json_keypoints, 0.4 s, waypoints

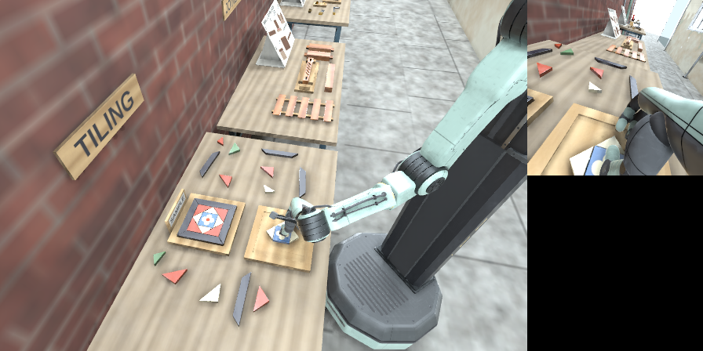R 510 -195 27, 23 -25 -94, -75 -66 -1, 15, tips 22 32 129, 23 80 130, 8 52 89, -13 48 79. Base. Camera 861 268 894, -34 -59 -74, -87 50 0
{"arm": {"points": [482.1, -164.9, 139.3, 523.1, -183.9, 26.8, 497.1, -206.9, 26.5], "thumb": [22.4, 32.4, 128.7], "index": [23.0, 80.1, 130.5], "middle": [8.1, 52.5, 89.1], "ring": [-13.3, 48.5, 79.2]}, "base": [0.0, 0.0, 0.000]}

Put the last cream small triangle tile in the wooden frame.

{"arm": {"points": [457.6, -201.6, 167.8, 516.6, -233.0, 66.2, 485.8, -257.0, 63.3], "thumb": [22.4, 29.9, 128.7], "index": [23.0, 82.6, 130.5], "middle": [8.1, 52.4, 88.9], "ring": [-13.3, 48.4, 78.8]}, "base": [0.1, 0.0, 0.000]}
